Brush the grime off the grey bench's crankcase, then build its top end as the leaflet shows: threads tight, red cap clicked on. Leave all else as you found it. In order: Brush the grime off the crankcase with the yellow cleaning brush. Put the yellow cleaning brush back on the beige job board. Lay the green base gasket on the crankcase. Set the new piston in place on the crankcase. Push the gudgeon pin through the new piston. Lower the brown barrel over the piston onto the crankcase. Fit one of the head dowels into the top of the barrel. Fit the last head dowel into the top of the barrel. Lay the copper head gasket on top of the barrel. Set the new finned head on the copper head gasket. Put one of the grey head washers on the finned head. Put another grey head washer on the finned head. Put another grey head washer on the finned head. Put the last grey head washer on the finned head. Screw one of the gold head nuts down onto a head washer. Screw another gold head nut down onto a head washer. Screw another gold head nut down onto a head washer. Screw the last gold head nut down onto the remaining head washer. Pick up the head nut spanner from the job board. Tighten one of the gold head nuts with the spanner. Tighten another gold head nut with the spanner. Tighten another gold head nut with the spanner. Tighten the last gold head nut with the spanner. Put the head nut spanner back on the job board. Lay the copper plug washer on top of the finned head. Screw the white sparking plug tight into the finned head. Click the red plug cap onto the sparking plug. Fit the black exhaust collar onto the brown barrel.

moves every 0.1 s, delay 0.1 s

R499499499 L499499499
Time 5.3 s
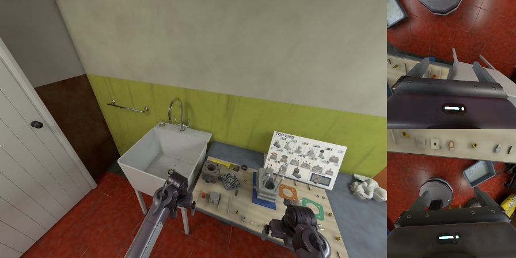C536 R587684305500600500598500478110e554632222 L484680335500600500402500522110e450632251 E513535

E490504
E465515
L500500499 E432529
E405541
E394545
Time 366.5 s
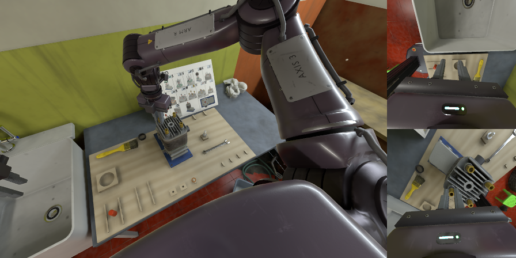C553 R464616351500600499596500471012e532521328 L371615281500600500464500593030e378526210 E472552

R502504499
R501500500
R502500499
hold
hold
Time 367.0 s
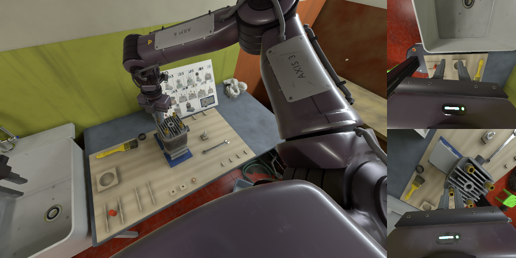C553 R464616351500600499596500471012e532522328 L371615282500600500464500593030e378526210 E472552

hold
hold
R502500499500504500500
R501500499500524500500
R501501499500544500500
R501501500500553500500
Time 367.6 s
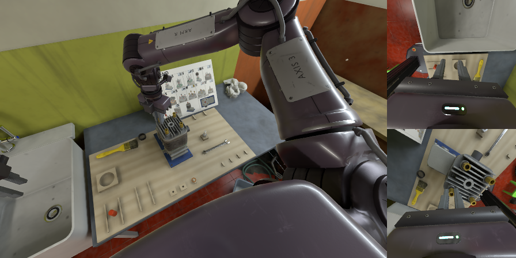C553 R464617351500600499580500440012e533524330 L371615281500600500464500593030e378526210 E472552

R501501500500554500500e498509503
R502501500500554500500e497504501
R502501500500555500500e497504501
R502501500500555500500e498504501
R502501500500555500500e496500499
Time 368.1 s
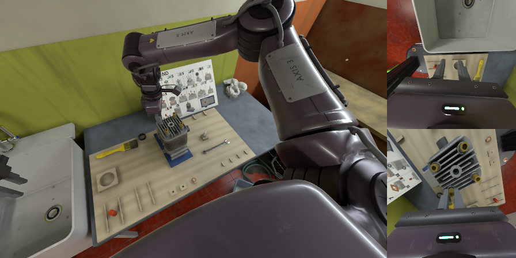C553 R464617351499600500488500401012e534527331 L371615282500600500464500593030e378526210 E472552

R502501500500555500500
R502501499500555500500e497502500
R502501499500555500500e496500499
R503501499500554500500e496499499
R503501499500554500500
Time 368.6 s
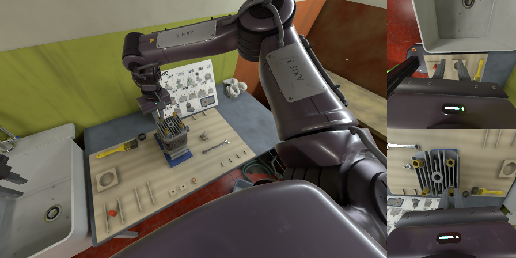C553 R464617352499600501408500461012e534526330 L371615282500600500464500593030e378526210 E472552

R503501499500555500500e497504501
R503501499500555500500e496499499
R502501498500554500500e496500499
R502501498500554500500e496500499
R502501498500555500500e497503500
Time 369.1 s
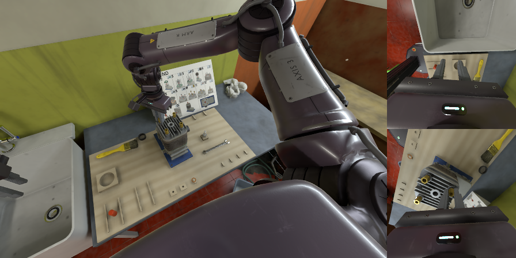C553 R465617351500600501420500560012e534526330 L371615281500600500464500593030e378526210 E472552

R502501498500555500500e497502500
R502501498500554500500e497501500
R502501498500554500500e497501500
R502501498500554500500e496500499
R501501498500554500500e497503500
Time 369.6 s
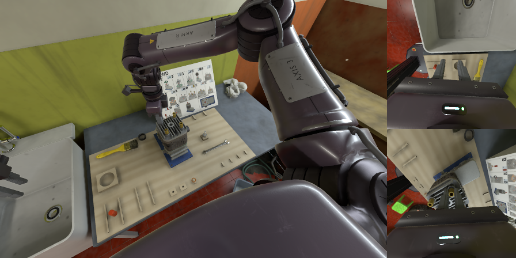C553 R465617351501600500512500599012e533526330 L371615282500600500464500593030e378526210 E472552

R501501498500555500500e497503500
R501501498500555500500e497503500
R501501498500554500500
R501501499500554500500
R501501499500551500500e497510503
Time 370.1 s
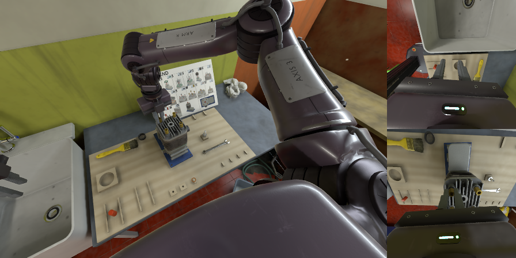C553 R465617351501600500588500548012e534527331 L371615282500600500464500593030e378526210 E472552

R501501499500532500500
hold
hold
R502501499500500500500
hold
hold
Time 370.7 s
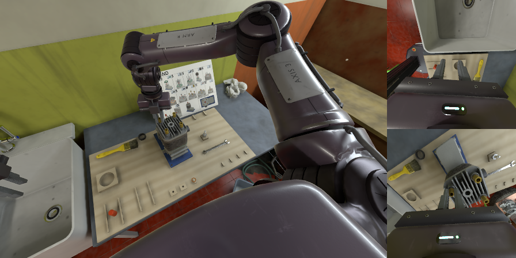C553 R465617351500600499599500511012e534530332 L371615282500600500464500593030e378526210 E472552

R502499499500500500500
hold
hold
hold
R502499499500500500510
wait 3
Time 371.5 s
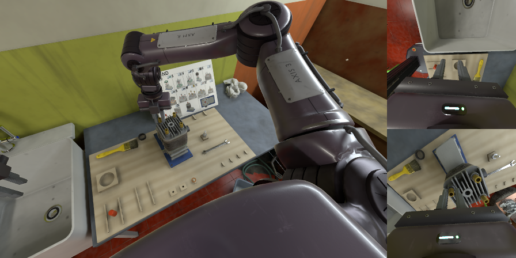C553 R465617351500600499599500511022e535530332 L371615281500600500464500593030e378526210 E472552

R501500500500498500500
R501501501500480500500
R501502501501457501500
R501501500501446501500e497490496
R502500499500443500500
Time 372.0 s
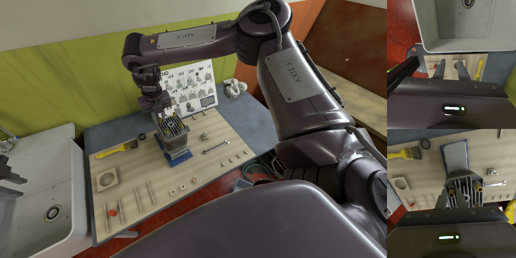C553 R465617351500600500586500552022e534529331 L371615281500600500464500593030e378526210 E472552

R502499499500443500500e492488494
R501500499500443500500
R501499499500443500500e492488493
R502499500500443500500
R502499500500444500500e495495496
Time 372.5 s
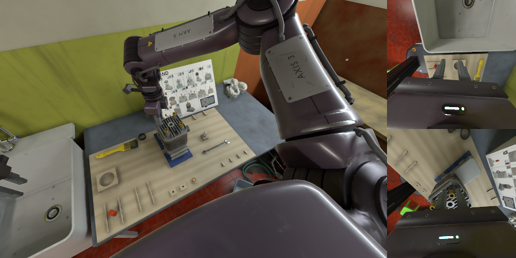C553 R465617351500600500482500598022e532520327 L371615282500600500464500593030e378526210 E472552

R502500499500444500500e497501500
R502499499500443501500e497501500
R502499499500443500500e497501500
R501499499500443500500e497504501
R501500499500444500500e497502500
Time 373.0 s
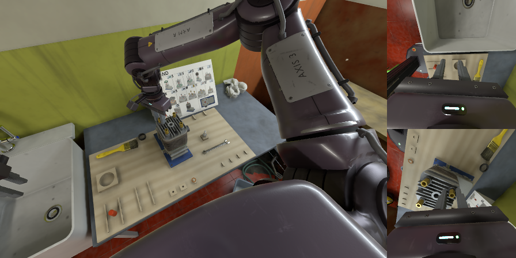C553 R465617351500600500408500540022e532520327 L371615282500600500464500593030e378526210 E472552

R502500500500444500500e496500499
R501499500500443500500e497501500
R501499500500443501500e497501500
R502500499500443500500e497501499
R502499499500443500500e497503500
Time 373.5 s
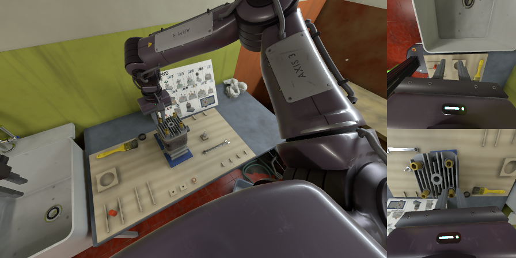C553 R465618351500600500429500429022e531519327 L371615281500600500464500593030e378526210 E472552

R502499499500443500500e497503501
R502500500500444500500e497501500
R502500499500443500500e497502500
R501499499500443500500e497503501
R501499500500445500478
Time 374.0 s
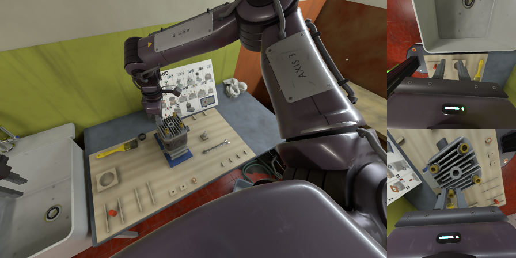C553 R465617351500600500520500402022e531519327 L371615281500600500464500593030e378526210 E472552

R502499500499463500500e496499498
R502499499500486500500
hold
R502500499500500500500
R502500499
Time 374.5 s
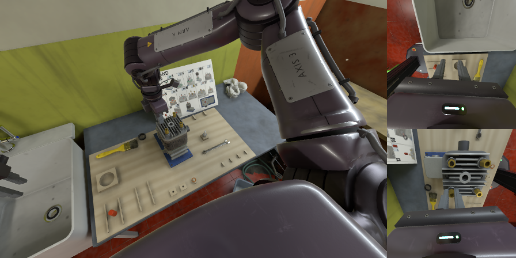C553 R464617351500600500560500420012e531519327 L371615281500600500464500593030e378526210 E472552

R502500499500502500500
R502500499500519500500
R502500499500542500500
R502500499500553501500
R502500499500555501500
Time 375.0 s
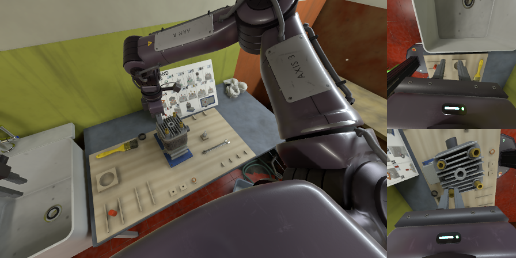C553 R465617351500600500521500402012e532521328 L371615282500600500464500593030e378526210 E472552

R502500499500556500500
R502500499500556500500e499509503
R502500499500555501500e498503501
R502500499500555500500e498503501
R502500499500556500500e497502500
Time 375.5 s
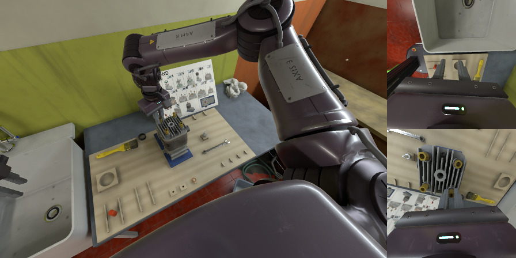C553 R465618351500600500425500434012e534526330 L371615281500600500464500593030e378526210 E472552

R502500498500556500500e497500499
R502500498500556500500e497503500
R502500498500556500500e497501500
R502500498500555500500e496501500
R502500498500555500500e496502500
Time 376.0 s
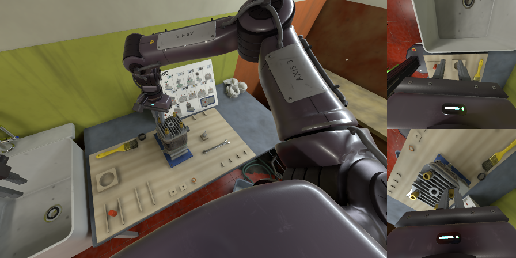C553 R465618351500600500410500544012e534527330 L371615281500600500464500593030e378526210 E472552

R501500498500555500500e496503500
R501500499500556500500e496502500
R501500499500556500500e495500499
R501500499500555500500e496502500
R501500499500555500500e496500499
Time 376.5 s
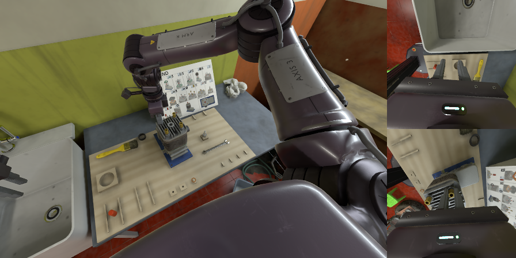C553 R464618351500600500485500599012e534527331 L371615281500600500464500593030e378526210 E472552

R501500499500556500500
R501500499500556500500e496502500
R501500499500556500500
R501500499500556500500e497508502
R501500499500554500500
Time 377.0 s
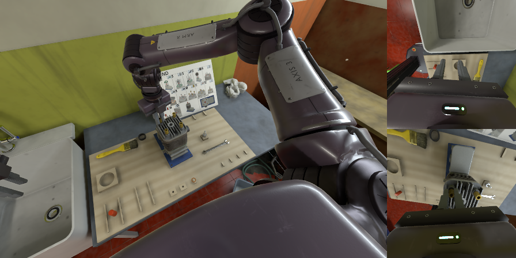C553 R464618351500600500580500560012e534528331 L371615282500600500464500593030e378526210 E472552

R501500499500536500500
R502500499500514500500
hold
hold
R502500499500500500510
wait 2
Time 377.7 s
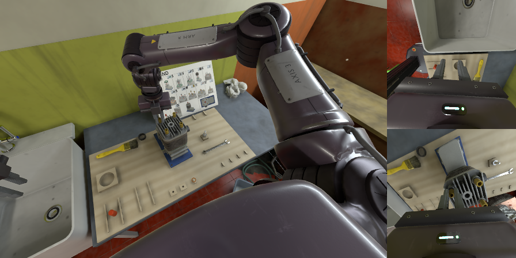C553 R465618351500600500598500521012e535530332 L371615281500600500464500593030e378526210 E472552

hold
hold
R501499500
R501499500500491500500
R502499500500469500500
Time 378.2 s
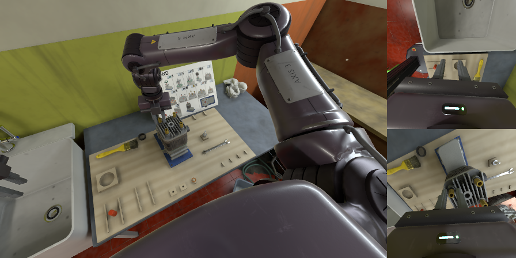C553 R465618351500600500597500523022e534530332 L371615281500600500464500593030e378526210 E472552

R502499499500451500500e495490496
R501499499500444500500
R501499499500443500500e493488494
R502499499500443500500
R502499500500443500500
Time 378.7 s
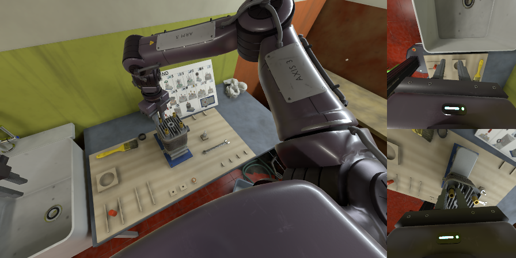C553 R465618351500600500537500593022e533524329 L371615281500600500464500593030e378526210 E472552

R502500500500444500500e492488493
R502500499500444500500
R501499499500443500500e495496497
R501499499500443500500e497503501
R502499500500444500500e498505502
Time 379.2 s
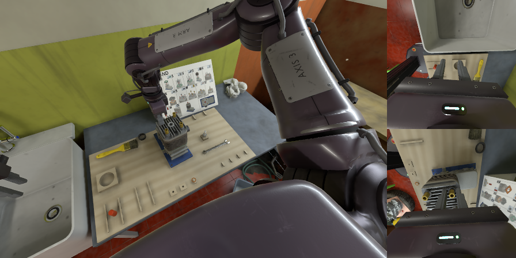C553 R464618351500600500435500576022e531520327 L371615282500600500464500593030e378526210 E472552

R502499500500444500500e498503501
R501500499500443500500e497502500
R501500499500443500500e496501499
R502499499500443500500e496500499
R502499499500443500500e498501500
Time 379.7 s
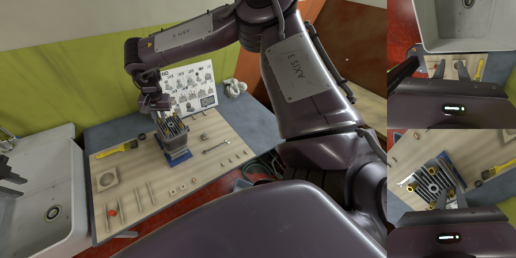C553 R465618351500600500403500478022e531520327 L371615281500600500464500593030e378526210 E472552

R502499499500443500500e498503501
R502500500499443500500
R501500500499443500500e496500499
R501499500500444501500e499504502
R502499499500444501500e498502500
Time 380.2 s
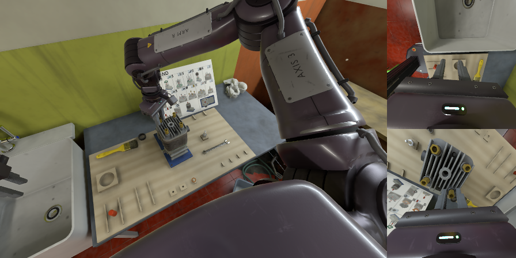C553 R464618351501600500465500406022e531519327 L371615282500600500464500593030e378526210 E472552

R502499499500443500500e496500499
R502499499500443500500e496502500
R501500500500452500478
R502500500500475500500
R501499499500493500500e498503501
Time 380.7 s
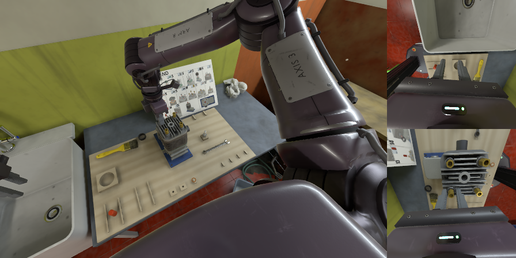C553 R465618351500600500566500425022e531518326 L371615281500600500464500593030e378526210 E472552

hold
hold
hold
R502499499500509500500
R502500499500531500500
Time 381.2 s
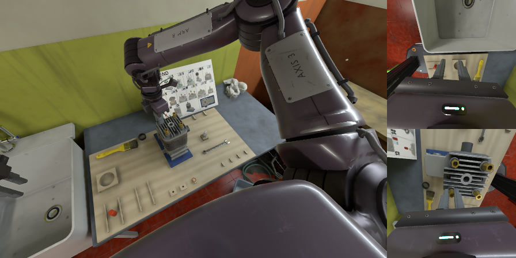C553 R464618351500600500567500426012e531519327 L371615282500600500464500593030e378526210 E472552

R502500499500550500500
R502500499500556500500
R502500499500557500500
R502500499500557500500
R502500499500556500500e498505501
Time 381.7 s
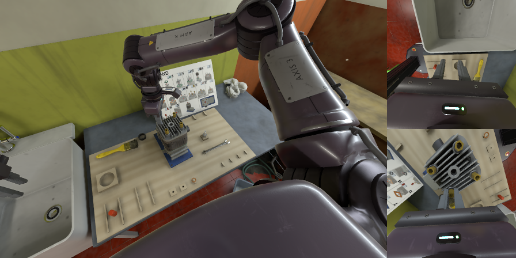C553 R464618351500600500476500403012e534527331 L371615281500600500464500593030e378526210 E472552

R502500499500557500500e497500499
R502500499500557500500e497499499
R502500498500557500500e497501500
R502500498500557500500e497504501
R502500498500556500500e496502500
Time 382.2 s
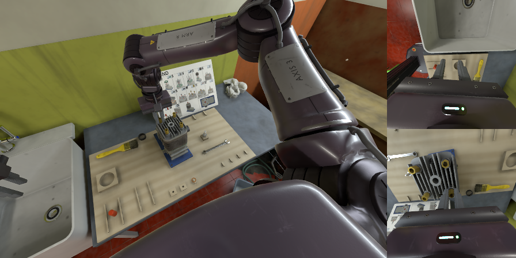C553 R465618351500600500403500477012e534527331 L371615281500600500464500593030e378526210 E472552

R502500498500556500500e496502500
R502500498500557500500e495500499
R502500498500557500500e495500499
R501500498500557500500e495502500
R501500498500557500500e495502500
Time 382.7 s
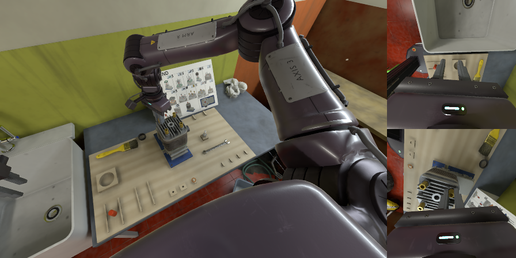C553 R465618351500600500426500568012e534526331 L371615281500600500464500593030e378526210 E472552

R501500499500556500500e495503500
R501500499500556500500e496503500
R501500499500557500500e495503500
R501500499500557500500e495500499
R501500499500557500500
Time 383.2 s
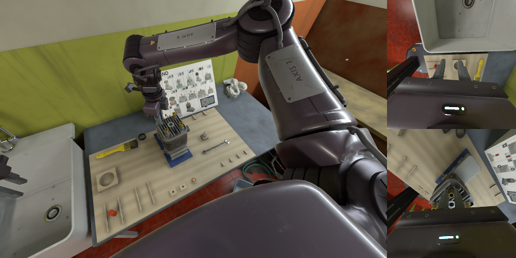C553 R465618351500600500526500597012e534527331 L371615281500600500464500593030e378526210 E472552

R501500499500557500500e497505501
R501500499500557500500e497502500
R501499500500548500500
R501499500500526500500
hold
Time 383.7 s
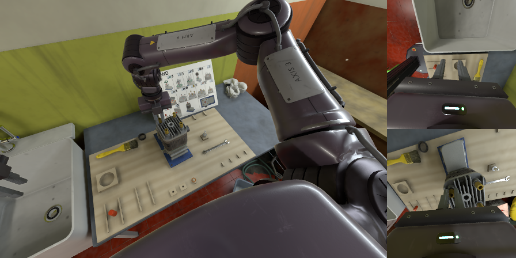C553 R465618351500600500596500527012e534529331 L371615282500600500464500593030e378526210 E472552

hold
R501499500500500500510
hold
hold
hold
R502500499500498500500
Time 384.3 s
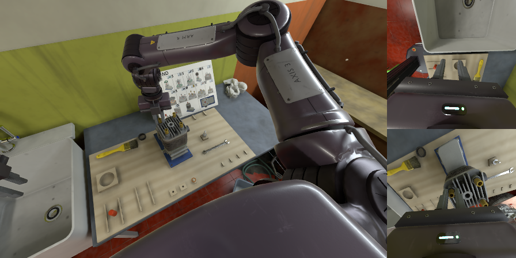C553 R464618351500600500598500520022e534530332 L371615282500600500464500593030e378526210 E472552

R503500499500480500500
R502499499500457500500e495489495
R502499499500446500500
R502499499500444500500
R502499499500443500500e493489494
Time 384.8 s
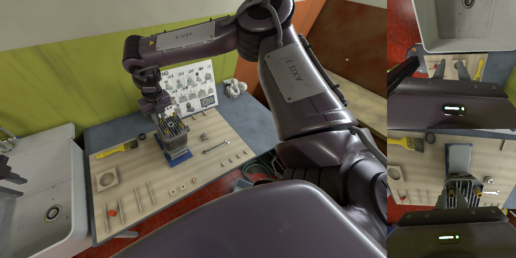C553 R465618351500600500573500568022e533526330 L371615281500600500464500593030e378526210 E472552

R501499500500443500500
R501499500500443500500
R502500499500443500500e495495497
R502500499500444500500e497501500
R502500499500444500500e497502500
